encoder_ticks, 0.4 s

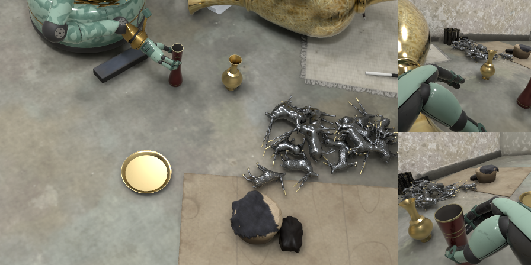R joints 161 134 -32 120 -42 53 -25, 366 -216 126, 71 42 -56, 51 -86 1, 32, tips 13 15 105, 18 61 106, 4 58 105. L joints 95 -3 -9 116 -48 83 52, 333 58 150, -6 -78 -62, -99 11 -5, 81, tips 13 10 103, 18 -89 104, 3 -89 105. Torso joints 11. Camera 624 -1493 1631, -7 56 -83, 97 22 7
3876,3572,1687,3410,1566,2655,1759,32,13,15,105,18,61,106,4,58,105,3133,2018,1944,3371,1499,2994,2643,81,13,10,103,18,-89,104,3,-89,105,11

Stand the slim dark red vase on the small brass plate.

3875,3571,1687,3410,1566,2655,1760,13,13,20,104,18,55,105,4,55,105,3133,2019,1944,3371,1499,2994,2643,81,13,10,103,18,-89,104,3,-89,105,11
